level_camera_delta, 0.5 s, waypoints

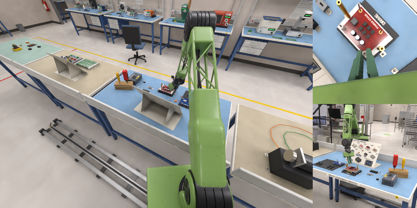R 143 795 925, -24 89 38, 85 0 53, 10. Base. Camera 852, 0 74 68, 100 0 0

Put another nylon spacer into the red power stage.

R500513500500500500490 B500500500
